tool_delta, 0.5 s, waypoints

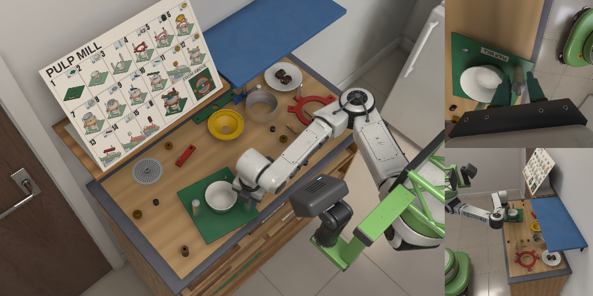R 85 1266 594, 0 100 0, 88 0 -48, 34. Base. Camera 1359, 0 85 53, 100 0 0

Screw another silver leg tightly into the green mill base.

R500500500499500377500
